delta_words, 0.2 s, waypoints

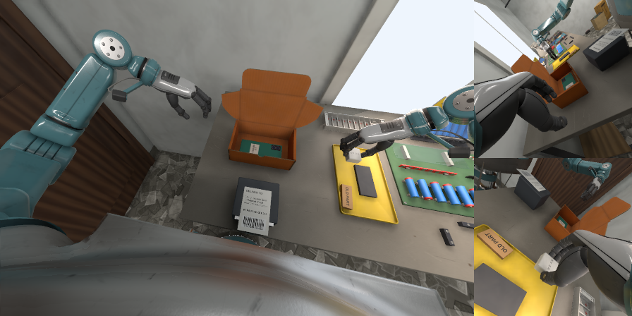R 369 418 263, 0 100 0, -98 0 21, 33, tips 15 23 124, 21 71 125, 4 72 125. L -128 353 363, 21 98 0, -98 21 2, 46, tips 15 -16 124, 21 -77 125, 4 -78 125. Base. Camera 1303, 0 86 51, 100 0 0

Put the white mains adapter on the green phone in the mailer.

R left 13 up 4 near 10 tipnear 2 cw 9 close 15t501514497i500490498m500495499 L right 0 close 1t500499500i500499500m500499500 B500500500
